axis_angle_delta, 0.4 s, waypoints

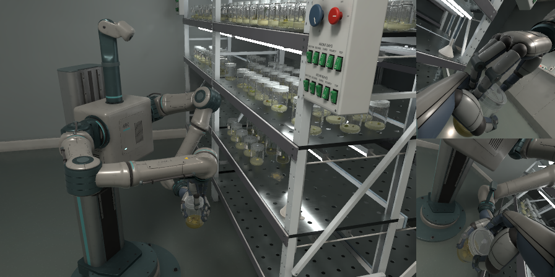R 435 -65 112, 0 0 -100, -65 76 0, 56, tips 14 14 123, 21 86 123, 2 83 123, -13 76 120, -27 76 107. L 447 -80 67, 43 -85 -31, -90 -44 -1, 45, tips 15 -15 122, 22 -77 123, 4 -73 123, -11 -77 119, -27 -81 106. Camera 940 -923 729, -43 83 -36, 88 47 0

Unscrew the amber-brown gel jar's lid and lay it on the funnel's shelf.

right position: 0.3 -0.4 0.2; rotation: -0.01 0.00 1.00 42.5; gripper: 4.1; thumb: 0.0 3.3 -1.0; index: 0.0 -2.9 -0.3; middle: 0.3 -1.8 -0.4; ring: 0.1 -0.8 -0.2
left position: -0.1 0.3 0.1; rotation: -0.18 0.15 -0.97 1.3; gripper: 3.1; thumb: -0.2 -3.5 -1.2; index: -0.1 1.8 -0.2; middle: 0.0 0.6 -0.2; ring: -0.1 0.6 -0.1; little: 0.1 0.5 0.0
